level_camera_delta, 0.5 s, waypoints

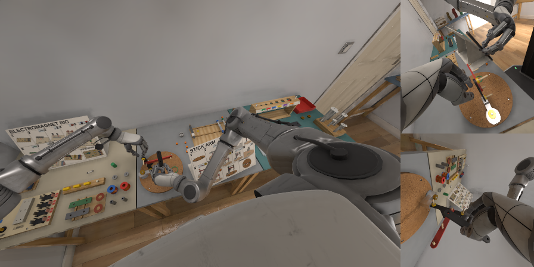R -191 622 276, -33 37 87, -94 -9 -32, 14, tips 16 34 134, 26 65 135, 8 65 135, -12 47 60. L -323 637 352, 6 98 -20, -96 0 -27, 11, tips 16 -37 134, 25 -64 135, 7 -64 135, -11 -65 131. Base. Head -24 52. Camera 851, 0 79 61, 100 0 0

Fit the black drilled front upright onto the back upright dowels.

R424587476538501501486t500524491i498490497m498488494r500500500 L499500500500500501500t500500500i500500500m500500500r500500500 B500500500 E496502
